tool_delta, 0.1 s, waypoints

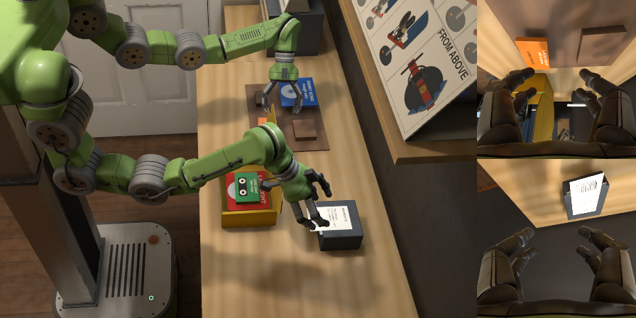R 202 1017 699, 57 82 -10, 18 0 98, 70, tips 18 -43 147, 18 42 147, -18 42 147, -18 -42 147. L 145 1146 1169, -3 82 -58, 100 1 -5, 69, tips 18 43 147, 18 -42 147, -18 -42 146, -18 43 147. Base. Camera 1249, 1 77 64, 100 -1 0

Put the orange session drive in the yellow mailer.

R500500501500500500501t500500500i500500500m500500500r500500500 L504473515500519500500t500499500i500500500m500500500r500501500 B500501500
